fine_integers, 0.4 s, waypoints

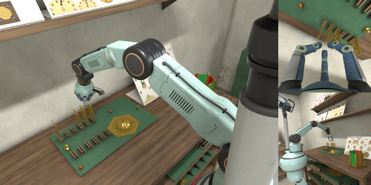R 732 80 993, 36 -2 -93, 3 100 -1, 18, tips 0 -17 146, 15 9 147, -15 9 147. Base. Camera -61 406 1587, 61 -55 -57, -69 -72 -5
73160,7990,99347,447,27762,-169,1801,0,-1663,14635,1490,865,14662,-1489,854,14659,0,0,0

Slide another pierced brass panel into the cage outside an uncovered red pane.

75810,13707,97207,-1,27674,-23,1783,0,-1654,14633,1417,813,14657,-1503,853,14656,1,-2,0
